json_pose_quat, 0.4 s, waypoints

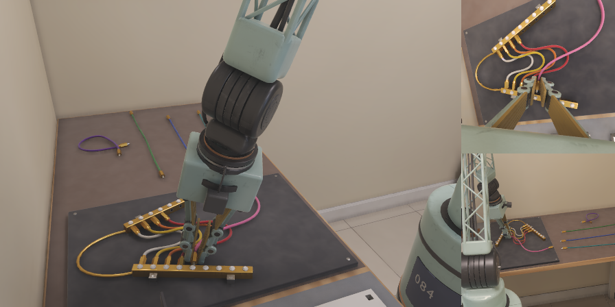R 620 -142 40, 15 -23 -96, -91 34 -23, 11. Base. Camera 751 384 547, -31 -82 -48, -94 34 2
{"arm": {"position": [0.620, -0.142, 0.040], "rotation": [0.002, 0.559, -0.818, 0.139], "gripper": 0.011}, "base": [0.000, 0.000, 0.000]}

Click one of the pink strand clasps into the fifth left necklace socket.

{"arm": {"position": [0.625, -0.129, 0.040], "rotation": [0.001, 0.558, -0.818, 0.139], "gripper": 0.000}, "base": [0.000, 0.000, -0.001]}
